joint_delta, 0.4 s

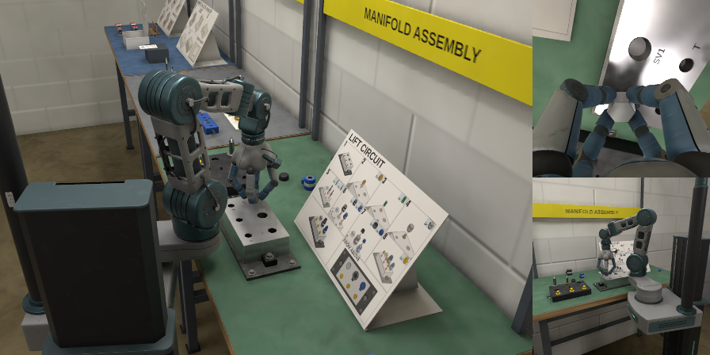R joints 86 -46 -18 135 -1 63 -118, 247 -307 991, 1 0 -100, 19 98 0, 25, tips 0 -22 157, 22 0 157, 0 23 157, -22 0 157. Torso joints 578. Base. Camera -922 -248 1701, 87 -7 -49, -7 -100 1

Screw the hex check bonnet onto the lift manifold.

R417623463529507513999485t500514493i476500487m501477488r522501489 B500500500
